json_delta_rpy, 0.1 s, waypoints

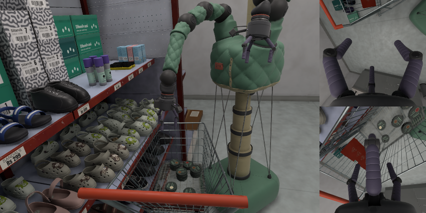R 653 85 879, 18 4 -98, -76 -63 -17, 88. L 386 363 1191, 33 16 -93, -41 -86 -29, 102. Camera 1086 921 1383, -41 -83 -39, -87 48 -10

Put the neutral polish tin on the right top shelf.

{"right": {"position": {"x": 4.7, "y": 0.1, "z": -4.7}, "rotation": {"roll": 0.0, "pitch": -0.7, "yaw": 0.1}}, "left": {"position": {"x": -0.3, "y": 0.1, "z": -0.1}, "rotation": {"roll": 0.0, "pitch": 0.3, "yaw": 0.2}}}
